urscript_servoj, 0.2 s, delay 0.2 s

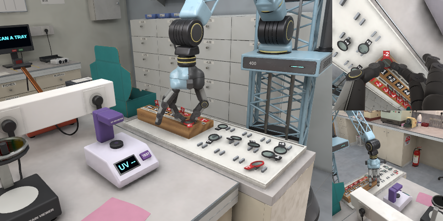R joints 1 39 -2 99 2 41 47, 749 -36 90, 1 0 -100, 62 -78 1, 14, tips 0 -20 176, 30 99 174, 0 17 178, -30 99 174. Torso joints 597. Camera 1427 468 430, -70 -62 -35, -65 76 -5
servoj([0.0222, 0.6735, -0.0387, 1.7327, 0.0327, 0.7228, 0.8220])
rq_move(231)
set_thumb([0.000, -0.020, 0.176])
set_index([0.030, 0.099, 0.174])
set_middle([0.000, 0.017, 0.178])
set_ring([-0.030, 0.099, 0.174])
set_torso([0.597])

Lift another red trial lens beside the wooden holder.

servoj([0.0258, 0.6824, -0.0386, 1.7335, 0.0335, 0.7136, 0.8180])
rq_move(255)
set_thumb([0.000, -0.017, 0.174])
set_index([0.030, 0.103, 0.172])
set_middle([0.000, 0.012, 0.176])
set_ring([-0.030, 0.103, 0.172])
